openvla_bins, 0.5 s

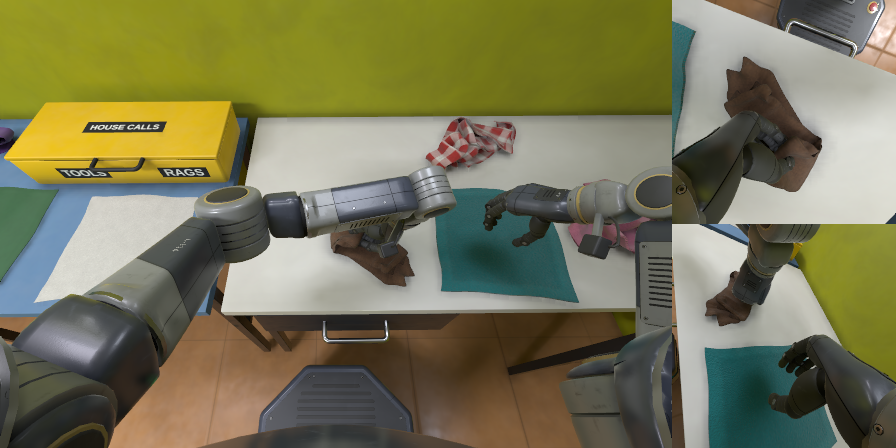R 330 16 596, 0 53 85, -71 -59 38, 40, tips 15 19 125, 21 75 125, 4 74 125, -13 75 122, -28 77 109. L 44 21 682, -72 -9 69, -46 -68 -57, 5, tips 16 -38 124, 21 -59 125, 4 -58 125, -13 -54 122, -27 -55 109. Base. Head 0 58. Camera 1404, 0 -53 -85

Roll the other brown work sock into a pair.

128 128 128 128 128 128 107 128 128 128 128 128 128 128 128 128 128 128 128 128 128 128 129 128 127 128 127 129 0 127 137 131 128 122 129 128 122 130 128 123 128 127 123 129 128 128 128 128 128
